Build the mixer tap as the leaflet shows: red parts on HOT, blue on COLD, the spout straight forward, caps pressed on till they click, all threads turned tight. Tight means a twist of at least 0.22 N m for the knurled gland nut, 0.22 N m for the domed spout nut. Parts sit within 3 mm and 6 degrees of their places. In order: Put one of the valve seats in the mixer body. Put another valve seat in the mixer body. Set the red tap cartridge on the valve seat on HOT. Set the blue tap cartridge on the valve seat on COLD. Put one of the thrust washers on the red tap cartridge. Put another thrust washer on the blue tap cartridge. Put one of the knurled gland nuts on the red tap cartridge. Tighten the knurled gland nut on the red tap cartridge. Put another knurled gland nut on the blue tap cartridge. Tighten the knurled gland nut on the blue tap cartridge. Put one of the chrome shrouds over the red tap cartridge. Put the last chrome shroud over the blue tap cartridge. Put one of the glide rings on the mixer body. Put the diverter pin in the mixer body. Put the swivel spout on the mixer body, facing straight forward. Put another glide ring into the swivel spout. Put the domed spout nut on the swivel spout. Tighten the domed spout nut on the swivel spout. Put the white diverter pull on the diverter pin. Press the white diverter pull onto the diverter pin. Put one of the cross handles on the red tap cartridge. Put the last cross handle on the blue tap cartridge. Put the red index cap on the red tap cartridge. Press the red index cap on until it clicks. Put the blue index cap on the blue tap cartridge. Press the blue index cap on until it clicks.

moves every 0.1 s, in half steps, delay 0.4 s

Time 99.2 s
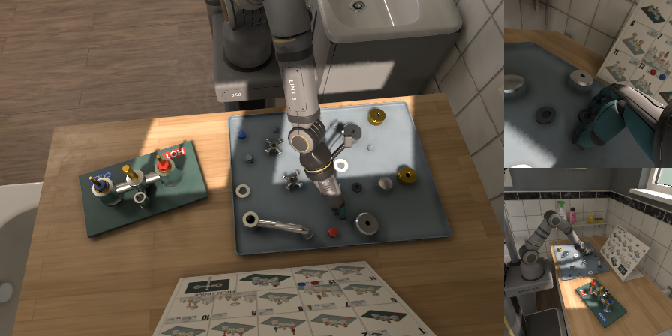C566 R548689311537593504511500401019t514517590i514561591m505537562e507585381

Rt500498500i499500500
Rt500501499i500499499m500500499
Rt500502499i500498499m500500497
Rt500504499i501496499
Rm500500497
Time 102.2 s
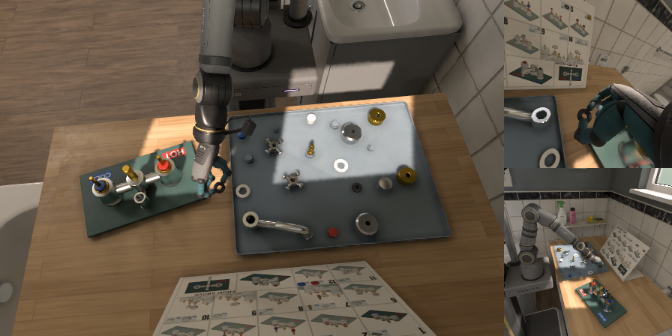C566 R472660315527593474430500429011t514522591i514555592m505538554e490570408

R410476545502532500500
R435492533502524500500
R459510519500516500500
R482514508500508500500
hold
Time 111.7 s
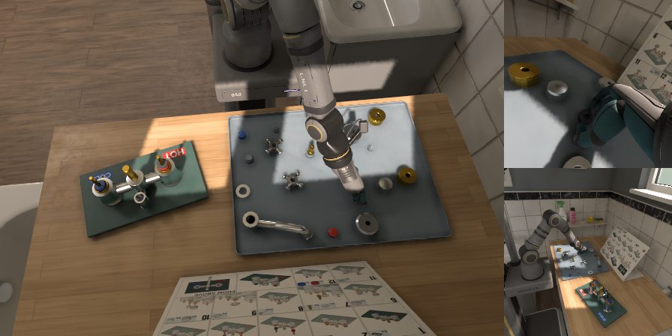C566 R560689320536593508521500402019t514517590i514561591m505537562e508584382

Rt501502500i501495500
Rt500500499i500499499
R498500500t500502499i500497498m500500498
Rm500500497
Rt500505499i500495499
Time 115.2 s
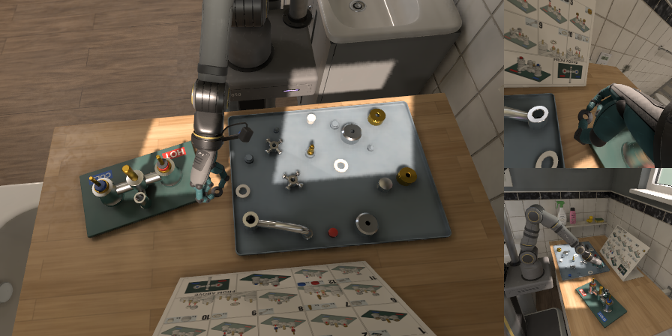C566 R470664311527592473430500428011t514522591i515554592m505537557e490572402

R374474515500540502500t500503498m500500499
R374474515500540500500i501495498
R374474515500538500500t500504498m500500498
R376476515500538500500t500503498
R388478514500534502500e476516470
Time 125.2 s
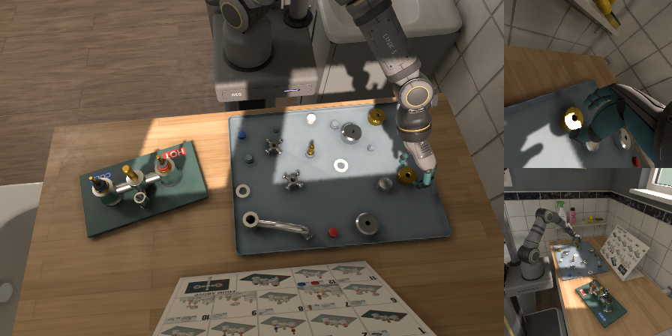C566 R590677326500600500541500409048t513509605i520570606m505570605e527586393

R504534499
R502536498
R498524500
R498512500
hold
Rt500502500i500498500m500497500
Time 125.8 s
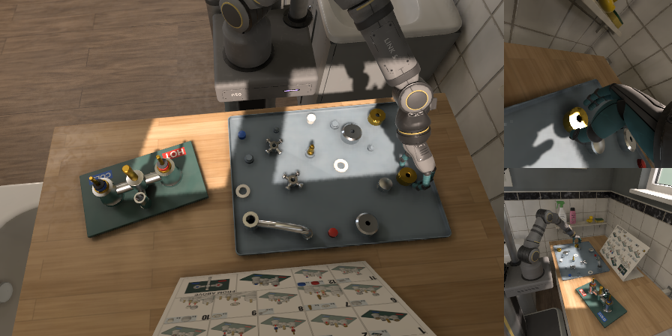C566 R591681326500600500541500409048t513509605i520570606m505570605e530589392

Rt500504500i500495500m500495500
Rm500495500
Rt500504500i500495500m500495500
Rt500504500i500494500m500495500
Rt500499500m500495500
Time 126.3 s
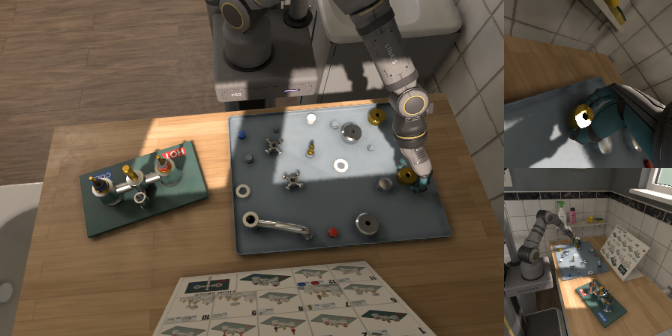C566 R591684326500600500541500409046t513510605i520569606m505568605e531590392

Rt500501500i500499500m500499500
Rt501509498i500497499m500497499
Rt501519496i499494498m500495498
Rt502523495i499491498m500492497
Rt501520496i499490498m500491497
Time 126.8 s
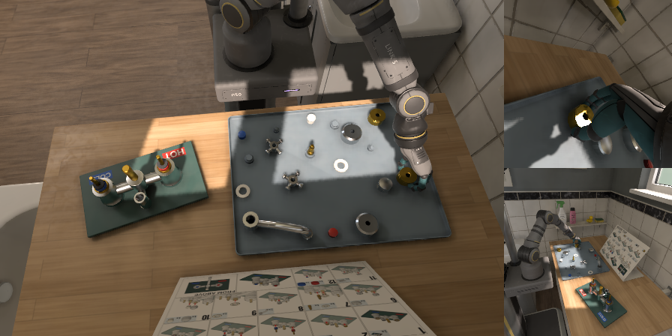C566 R591684326500600500541500409038t513512605i520562606m505562605e531590392

Rt501520496i499488498m500489497
hold
Rt502520495
hold
hold
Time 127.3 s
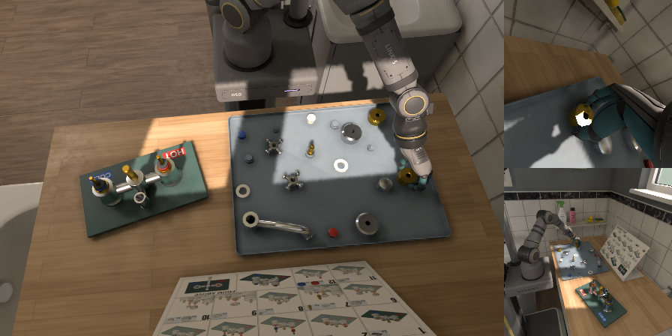C566 R591684326500600500541500409035t513515604i520563605m505562605e531590392

R496478499
R490456500
R465432500
R438426500
R406436499
R385456499
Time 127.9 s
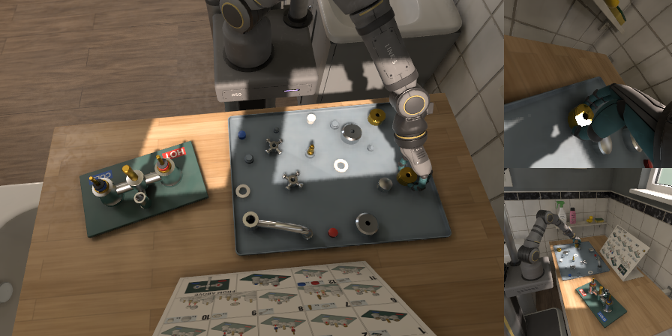C566 R590682326500600500541500409035t513515604i520562605m506562605e529588392

R373472500
R369478499
R367478499
R369478499
R369478499
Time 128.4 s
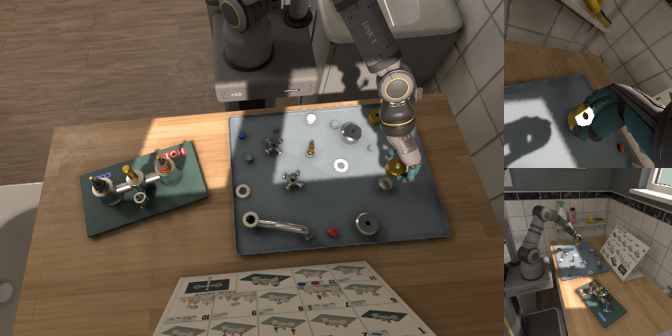C566 R573669326500600499541499409035t513515604i520562605m506562605e514577398

R369478499
R369478499
R369480501
R369480501502498500500
R369478501
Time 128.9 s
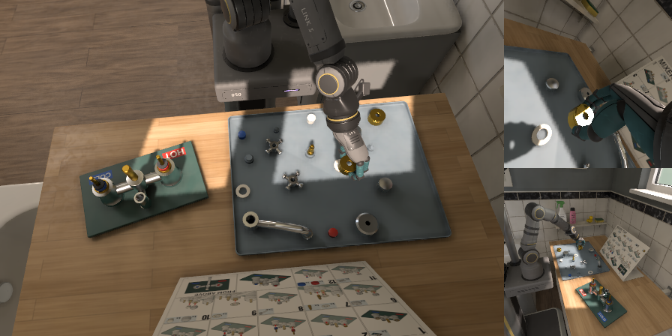C566 R544664327500600499541499409035t513515604i520562605m506562605e498571406

R369476501
R369476501
R368478503
R370480503
R370480503
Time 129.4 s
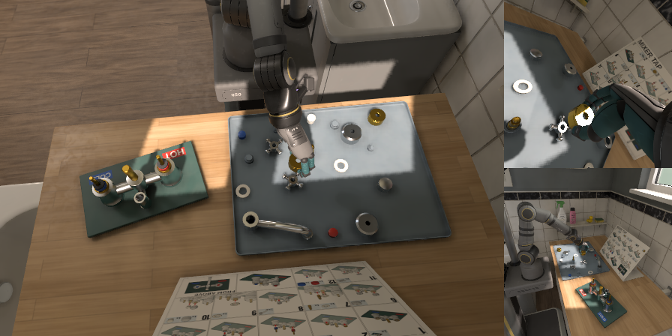C566 R515660327500600500541500409035t513515604i520562605m506562605e494569415

R370480503
R370480503
R370478505
R370478505
R370478505
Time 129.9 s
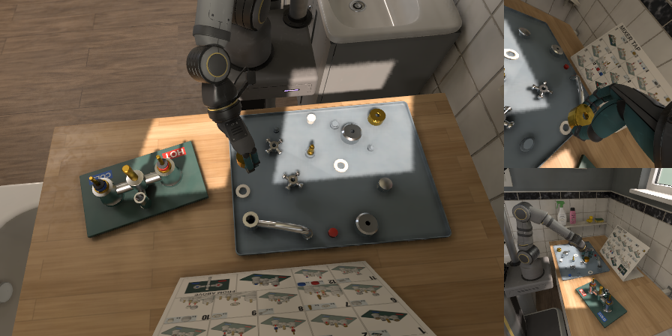C566 R486655328501600500542500409035t513515604i520562605m506562605e491569415

R376480505
R387484503e452514475
R416498501t503521495m499490497
R446512502
R475514501
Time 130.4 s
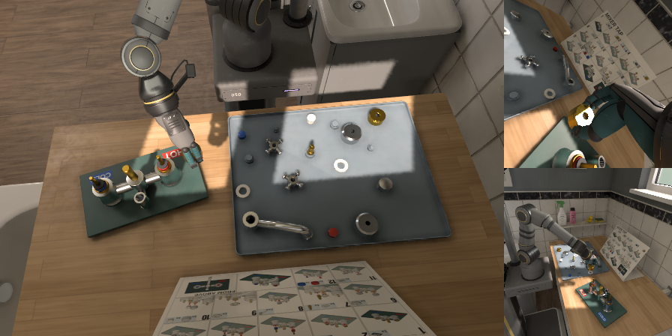C566 R457650330500600500542500409035t513515604i520562605m506562605e483571409

hold
hold
hold
hold
hold
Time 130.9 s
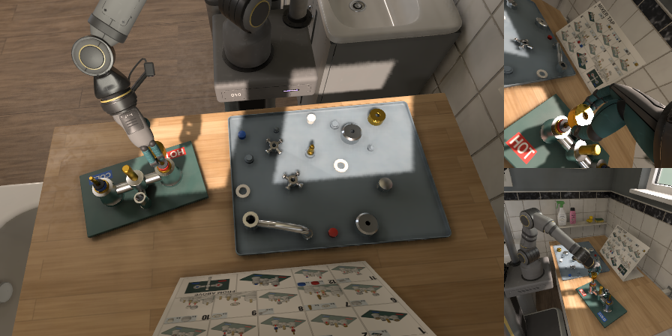C566 R442651331500600500542500409035t514515604i520562605m505561605e477573406

hold
R500500498
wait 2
R500500498t501521495
R501502496
R501506496
R501510496
R500512498
R500512498
R500512500
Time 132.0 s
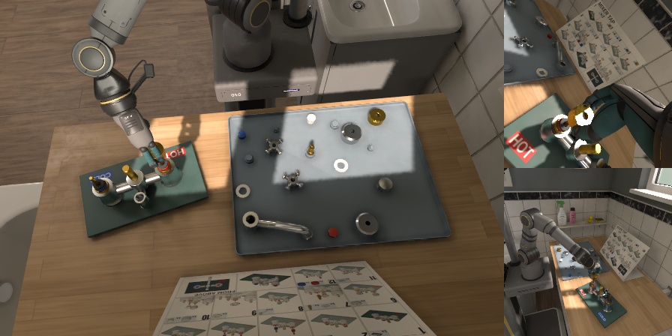C566 R443651330500600500542500409034t513515604i520562605m505561605e477573406

R500512500
R500512500
R500512500
R500512500
R500512500
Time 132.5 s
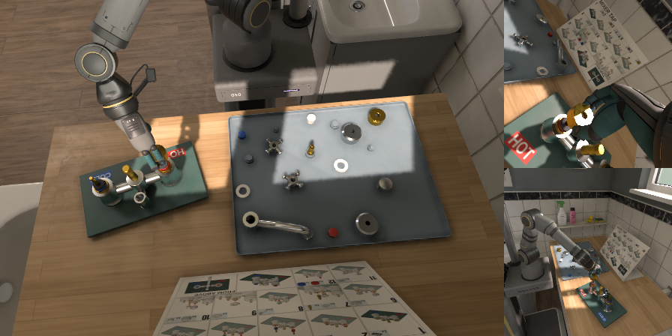C566 R443654330500600500542500409034t513515604i520562606m505560605e476573405

R500512498
R500512498
R500512498
R500498500t500521495i498488497m501493498
hold
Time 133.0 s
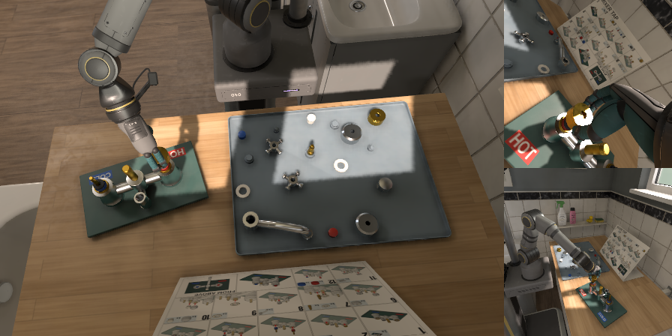C566 R443657330500600500541500409034t513515604i520562606m505560605e475574404

hold
hold
hold
hold
Rt503520496
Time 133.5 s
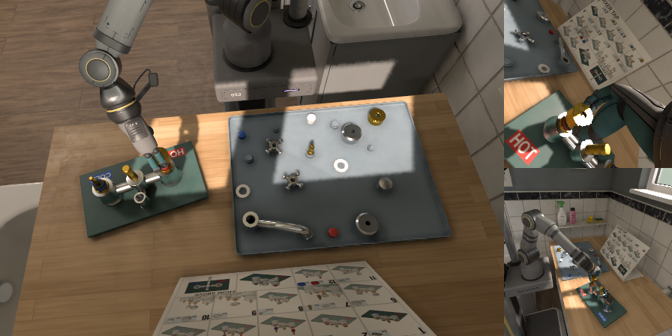C566 R443657330500600500542500409033t512515604i520562605m506560605e475574404

R498500498
R498502498
R498506500
R500512500
R500516500
R500500498
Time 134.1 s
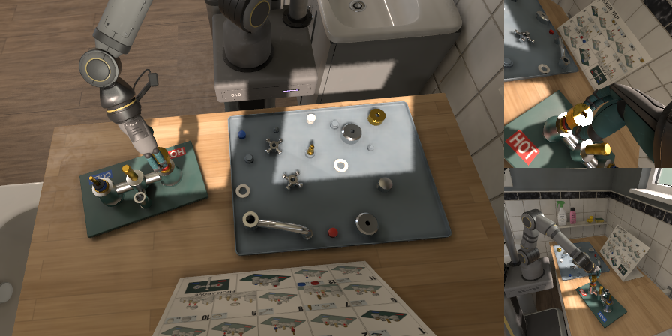C566 R443657330500600500542500409034t512515604i520562605m506560605e475574404

hold
hold
hold
hold
hold
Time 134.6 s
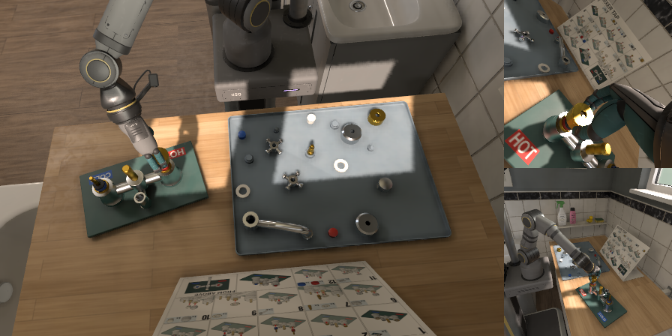C566 R443657330500600500542500409034t513515604i520562605m506560604e475574404

hold
R500502500
R500504500
hold
hold
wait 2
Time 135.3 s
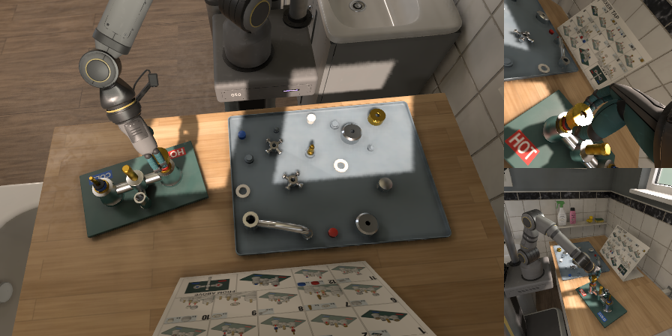C566 R443657330500600500542500409034t513515604i520562605m506560604e475574404

R500502498
hold
R500500498
R498498500
R496500499t503521495m500494498
R498500500
R500498502
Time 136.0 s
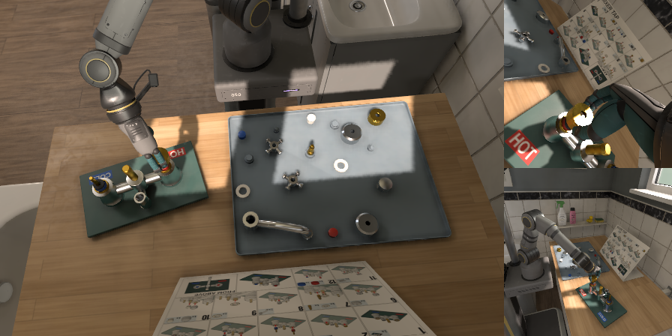C566 R443657330500600500542500409034t513515604i520562605m506560604e475574404

R502500502
R500502500
R500504500
R500506498
R500506500
